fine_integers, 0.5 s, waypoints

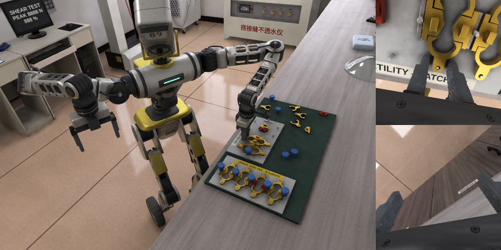R 292 -362 297, 0 0 -100, 0 100 0, 110. L 321 238 36, 0 0 -100, 47 -88 0, 26. Base. Camera 1043 -392 881, -70 34 -63, 49 87 -8
29244,-36188,29685,-17,-31412,27,11000,32080,23763,3563,-30449,-7653,42,2618,0,0,0

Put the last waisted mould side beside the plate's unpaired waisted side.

29265,-36169,29685,-16,-31413,27,11000,34512,29240,6022,-30535,-7539,-23,2618,0,-2,-2
